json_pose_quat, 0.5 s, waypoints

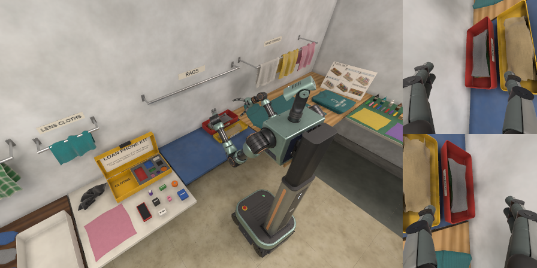R 655 -122 995, 60 48 -64, 70 6 71, 126, tips 0 -75 146, 12 72 147, -12 73 147. L 634 112 995, 63 -52 -58, -71 -6 -71, 126, tips 0 74 146, 12 -74 146, -12 -74 146. Base. Camera -455 886 2072, 63 -36 -69, -51 -86 -3
{"right": {"position": [0.655, -0.122, 0.995], "rotation": [0.103, 0.545, 0.722, 0.414], "gripper": 0.126, "thumb": [0.000, -0.075, 0.146], "index": [0.012, 0.072, 0.147], "middle": [-0.012, 0.073, 0.147]}, "left": {"position": [0.634, 0.112, 0.995], "rotation": [0.081, -0.573, 0.680, -0.450], "gripper": 0.126, "thumb": [0.000, 0.074, 0.146], "index": [0.012, -0.074, 0.146], "middle": [-0.012, -0.074, 0.146]}, "base": [0.000, 0.000, 0.000]}

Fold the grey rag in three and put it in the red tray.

{"right": {"position": [0.621, -0.137, 1.038], "rotation": [0.098, 0.551, 0.722, 0.407], "index": [0.012, 0.074, 0.146], "middle": [-0.012, 0.074, 0.146]}, "left": {"position": [0.595, 0.139, 1.037], "rotation": [0.077, -0.578, 0.678, -0.448], "thumb": [0.000, 0.075, 0.145], "index": [0.012, -0.073, 0.146]}, "base": [0.000, 0.000, -0.001]}
